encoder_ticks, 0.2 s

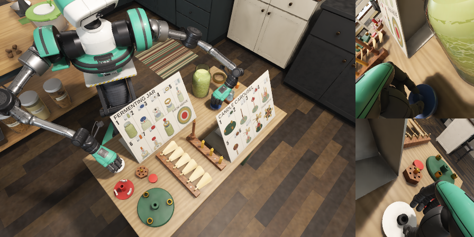R joints 81 50 -102 103 -118 35 -159, 495 -98 52, 0 0 -100, 71 70 0, 34, tips 15 22 124, 21 71 126, 4 72 125, -12 72 122, -27 74 109. L joints -14 65 18 72 104 -88 -103, 319 540 40, 0 0 -100, -25 97 0, 5, tips 15 -32 123, 16 -59 125, 6 -44 69, -10 -40 61, -21 -40 55. Torso joints 279. Base. Camera 1001 56 1040, -54 19 -82, 34 94 -1
2972,2613,889,3222,710,2442,235,34,15,22,124,21,71,126,4,72,125,-12,72,122,-27,74,109,1890,2785,2252,2872,3234,1047,878,5,15,-32,123,16,-59,125,6,-44,69,-10,-40,61,-21,-40,55,279,0,0,2048

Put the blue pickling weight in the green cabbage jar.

2972,2614,889,3223,709,2442,236,34,15,23,124,21,70,126,4,71,125,-12,71,122,-27,74,109,1820,2799,2370,2934,3244,1004,937,0,16,-43,120,17,-49,121,6,-44,67,-10,-40,59,-21,-41,54,279,0,0,2048
